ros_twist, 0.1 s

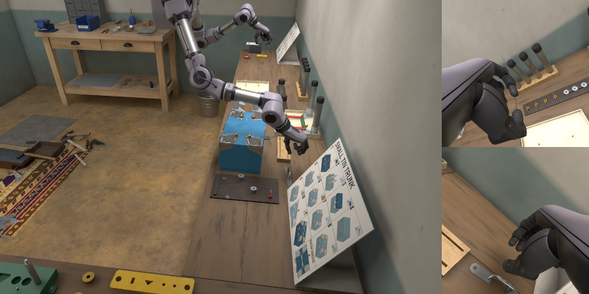R 549 -498 907, 6 0 -100, 100 6 6, 23, tips 15 28 125, 22 66 125, 5 66 126, -11 40 66, -27 38 59. L 464 358 1123, 5 1 -100, -99 -9 -5, 11, tips 16 -28 108, 22 -65 110, 5 -43 74, -11 -40 66, -27 -38 59. Base. Camera 282 -1571 1623, -3 84 -55, 100 4 0

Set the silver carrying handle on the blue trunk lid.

right_twist: {linear: {x: 0.000, y: 0.000, z: 0.000}, angular: {x: 0.00, y: 0.00, z: 0.00}}
right_gripper: {position: 0.023}
right_thumb: {thumb_x: 0.000, thumb_y: 0.000, thumb_z: 0.000}
right_index: {index_x: 0.000, index_y: 0.000, index_z: 0.000}
right_middle: {middle_x: 0.000, middle_y: 0.000, middle_z: 0.000}
right_ring: {ring_x: 0.000, ring_y: 0.000, ring_z: 0.000}
right_little: {little_x: 0.000, little_y: 0.000, little_z: 0.000}
left_twist: {linear: {x: 0.000, y: 0.000, z: 0.000}, angular: {x: 0.00, y: 0.00, z: 0.00}}
left_gripper: {position: 0.011}
left_thumb: {thumb_x: 0.000, thumb_y: 0.000, thumb_z: 0.000}
left_index: {index_x: 0.000, index_y: 0.000, index_z: 0.000}
left_middle: {middle_x: 0.000, middle_y: 0.000, middle_z: 0.000}
left_ring: {ring_x: 0.000, ring_y: 0.000, ring_z: 0.000}
left_little: {little_x: 0.000, little_y: 0.000, little_z: 0.000}
cmd_vel: {linear: {x: 0.125, y: 0.024}, angular: {z: -0.30}}
